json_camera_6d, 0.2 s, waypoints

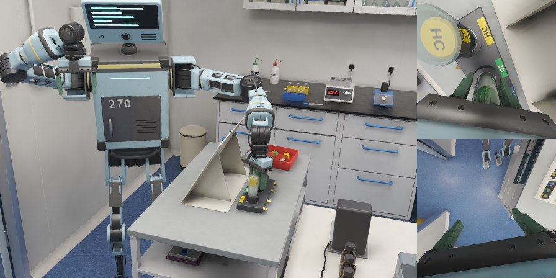R -482 -177 1581, -1 93 36, 99 -5 15, 110. L 196 177 1712, -1 93 36, -53 -31 79, 55. Base. Camera 840, 1 -93 -36
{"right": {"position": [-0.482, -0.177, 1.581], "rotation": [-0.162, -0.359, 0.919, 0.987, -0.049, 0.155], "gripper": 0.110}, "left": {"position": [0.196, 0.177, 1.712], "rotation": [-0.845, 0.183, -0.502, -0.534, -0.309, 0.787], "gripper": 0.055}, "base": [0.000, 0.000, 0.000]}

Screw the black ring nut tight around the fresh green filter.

{"right": {"position": [-0.482, -0.178, 1.581], "rotation": [-0.162, -0.359, 0.919, 0.987, -0.049, 0.155], "gripper": 0.110}, "left": {"position": [0.196, 0.176, 1.713], "rotation": [-0.996, 0.021, -0.088, -0.090, -0.366, 0.926], "gripper": 0.046}, "base": [0.000, 0.000, 0.000]}
